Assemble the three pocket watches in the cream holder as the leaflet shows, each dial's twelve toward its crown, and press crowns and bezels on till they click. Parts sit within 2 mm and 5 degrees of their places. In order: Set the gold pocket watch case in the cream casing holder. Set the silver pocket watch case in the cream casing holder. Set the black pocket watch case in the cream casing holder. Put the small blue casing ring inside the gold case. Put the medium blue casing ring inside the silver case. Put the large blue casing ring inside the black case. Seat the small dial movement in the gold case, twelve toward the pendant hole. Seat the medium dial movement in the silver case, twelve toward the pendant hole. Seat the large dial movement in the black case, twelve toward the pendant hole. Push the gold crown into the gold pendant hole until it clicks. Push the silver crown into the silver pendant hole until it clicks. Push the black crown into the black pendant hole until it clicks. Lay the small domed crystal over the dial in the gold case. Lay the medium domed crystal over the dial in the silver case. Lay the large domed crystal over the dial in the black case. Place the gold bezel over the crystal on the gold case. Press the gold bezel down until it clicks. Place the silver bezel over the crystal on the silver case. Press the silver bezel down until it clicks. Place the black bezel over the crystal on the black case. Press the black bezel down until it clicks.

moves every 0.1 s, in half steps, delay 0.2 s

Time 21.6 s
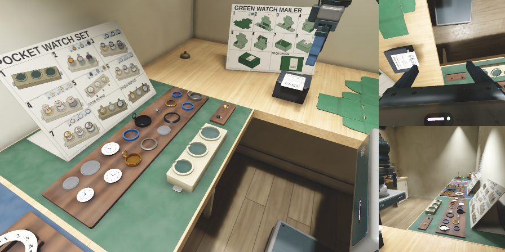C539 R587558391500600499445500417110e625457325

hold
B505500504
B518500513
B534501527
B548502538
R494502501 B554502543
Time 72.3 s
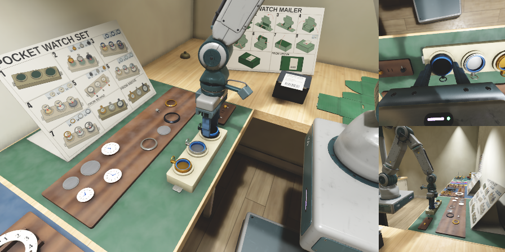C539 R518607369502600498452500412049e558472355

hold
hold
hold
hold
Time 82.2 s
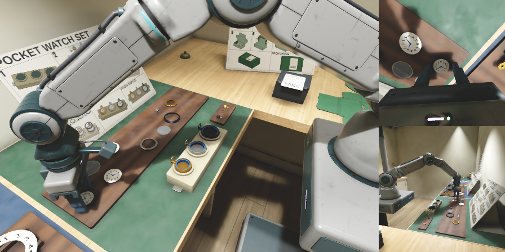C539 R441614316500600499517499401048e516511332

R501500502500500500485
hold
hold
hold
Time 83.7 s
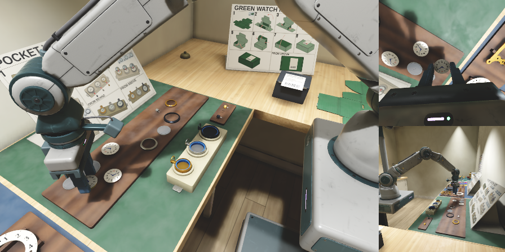C539 R449599318500600499509499400036e524497334

R598500537501532497500
R600498536499532498500
R598498537500532500500
R599498538500532500500
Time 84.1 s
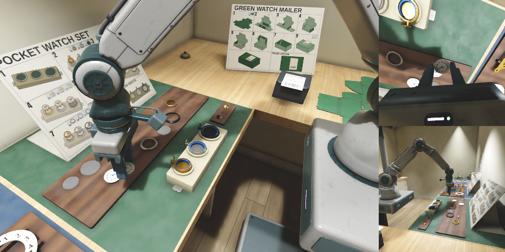C539 R468598326500600499486499401036e536483335

R595500536499532498500
R584504530499528498500
R564508524501522497500
R537514514502512499500
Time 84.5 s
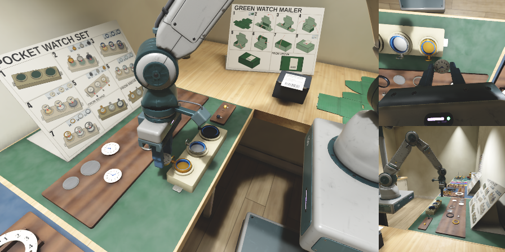C539 R489598333500600499463499407036e548473336

R513518505
R503518501
R500512500
hold
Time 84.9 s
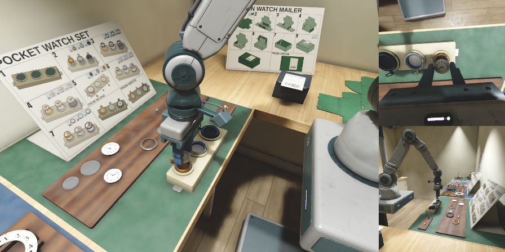C539 R498600336500600500454500411036e551471336

hold
hold
R498510501502496504500
R498518501504494509500
R500522500503494507500
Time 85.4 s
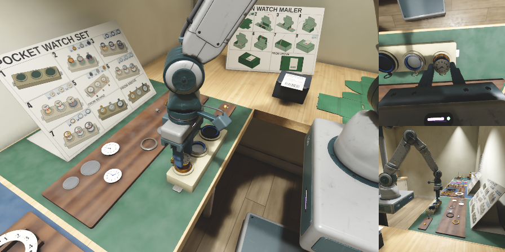C539 R498602336500600500454500411036e550472336

R500516500
R501510502
R503504501
R502502499498500495500
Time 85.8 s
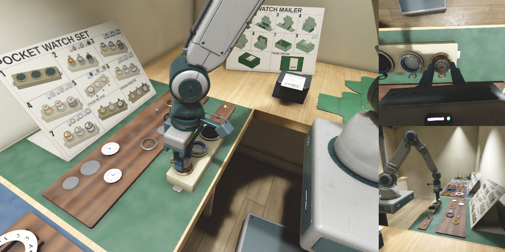C539 R498606336496600502457500410036e548473336

R500502500496500491500
R498504501496500491500
R500504500496500495500
R500500500498500496500
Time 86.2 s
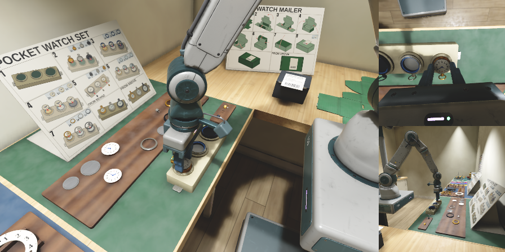C539 R498606336498600501457500410036e547474337

R500500500499500498510
R500500500500500500508
hold
hold
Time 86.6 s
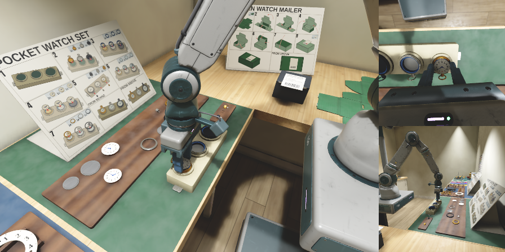C539 R498607336502600499457500410046e546475338

hold
hold
R500494500
R498486501
R496472500500504500500
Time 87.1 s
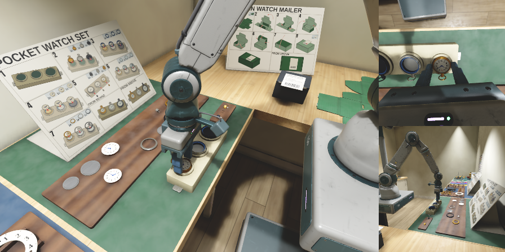C539 R498607336502600499457499410044e546475338

R487462500500510500510
R458466495500528500500
R426478492500550500500
R401490490500566500500
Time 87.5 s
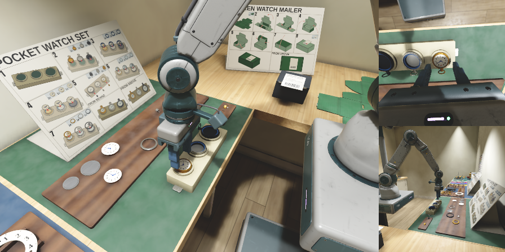C539 R496601336502600498452499412054e549473338

R389498489502574499500
R387500488502576499500
R387502488501576502500
R397506490501572502500e443558477
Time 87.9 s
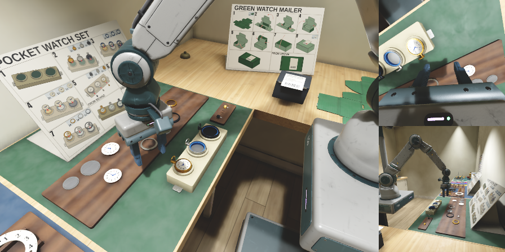C539 R478599335502600498421500438054e541479333

R410514491501562502500
R440528494501540502500
R472538497501520502500
R494532501
